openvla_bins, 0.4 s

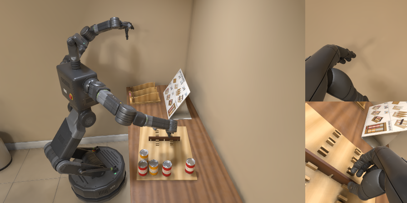R 116 233 1433, 9 77 63, -1 -63 77, 18, tips 15 31 124, 21 63 125, 4 63 125, -13 63 121, -27 65 109. L -188 -566 1689, 18 46 87, -34 86 -39, 96, tips 15 12 123, 21 -106 124, 4 -106 125, -13 -107 122, -28 -104 102. Base. Camera 1843, 1 -83 -56

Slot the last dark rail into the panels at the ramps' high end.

127 137 134 128 128 128 47 128 128 128 128 128 128 128 128 128 128 128 128 128 128 128 128 128 128 128 128 128 255 128 128 128 128 128 128 128 128 128 128 128 128 128 128 128 128 128 128
